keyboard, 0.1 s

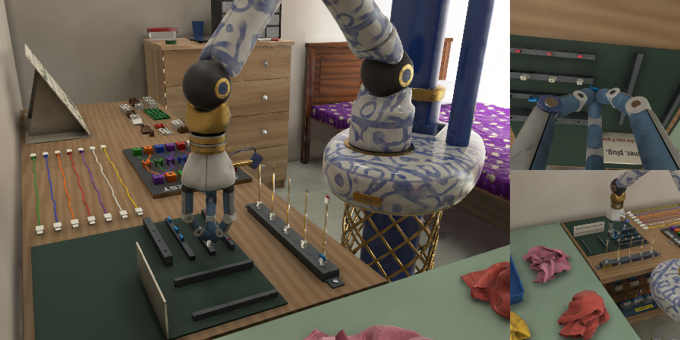R -74 378 693, -1 100 0, 1 0 -100, 2, tips 0 -10 147, 7 6 147, -7 3 146. Camera 430, 0 36 93, 100 -1 0

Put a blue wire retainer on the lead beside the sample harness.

> d24 s1 q2 x2
